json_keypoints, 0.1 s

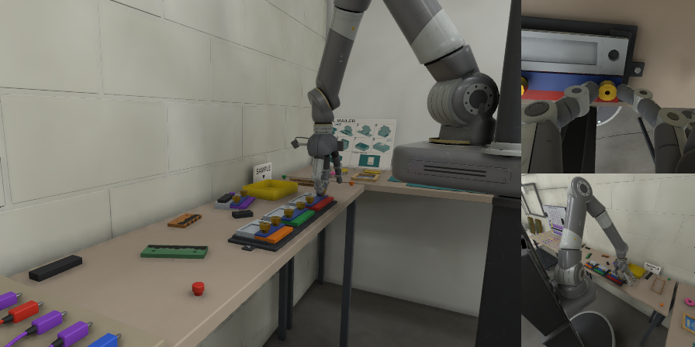R 435 -11 855, 1 -6 -100, 25 -97 6, 20, tips 0 -23 176, 30 111 167, 0 20 178, -30 110 168. Base. Camera -129 963 1085, 64 -75 -17, -76 -65 1
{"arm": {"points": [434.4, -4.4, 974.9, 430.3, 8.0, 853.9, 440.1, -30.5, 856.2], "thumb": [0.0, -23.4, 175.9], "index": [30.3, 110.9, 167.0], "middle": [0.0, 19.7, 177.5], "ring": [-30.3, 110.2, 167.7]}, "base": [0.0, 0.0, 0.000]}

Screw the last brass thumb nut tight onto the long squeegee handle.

{"arm": {"points": [436.6, -5.6, 973.8, 437.9, -0.1, 853.3, 432.6, -24.1, 854.7], "thumb": [0.0, -19.2, 175.1], "index": [30.3, 111.0, 166.9], "middle": [0.0, 15.7, 176.2], "ring": [-30.3, 110.3, 167.6]}}
